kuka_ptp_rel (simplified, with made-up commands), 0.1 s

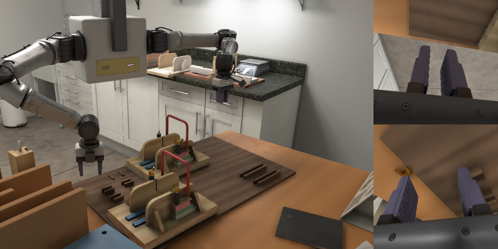R joints 84 53 -123 116 -110 61 -92, 399 -280 89, -3 -2 -100, 34 94 -4, 54. L joints 95 79 -106 127 84 -81 -126, 378 374 250, 0 0 -100, 9 -100 0, 18. Torso joints 533. Base. Camera 1475 -659 698, -74 56 -36, 60 80 3

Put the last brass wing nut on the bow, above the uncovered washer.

R: PTP_REL {A1 -2.37, A2 3.19, A3 1.47, A4 -0.77, A5 -1.23, A6 -1.38, A7 -9.44}
L: PTP_REL {A1 0.03, A2 0.04, A3 0.02, A4 0.05, A5 0.04, A6 -0.05, A7 0.01}
